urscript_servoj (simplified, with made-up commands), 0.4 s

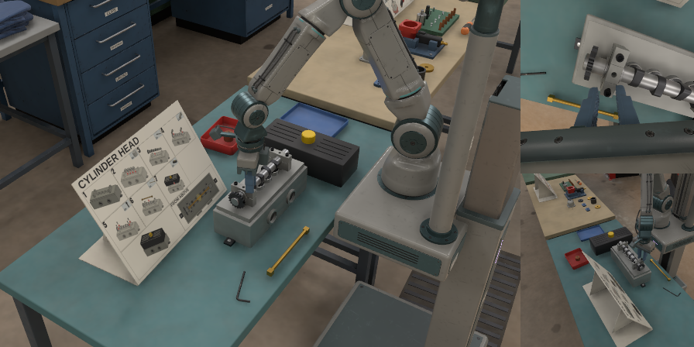R joints -11 24 36 119 -21 43 -143, 387 286 162, 0 0 -100, 39 -92 0, 22. Torso joints 553. Camera -289 1296 1144, 43 -66 -61, -84 -54 0
servoj([-0.1926, 0.4115, 0.6301, 2.0838, -0.3615, 0.7430, -2.4938])
rq_move(205)
set_torso([0.553])

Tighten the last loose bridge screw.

servoj([-0.1771, 0.4141, 0.6494, 2.0907, -0.3813, 0.7344, -2.6542])
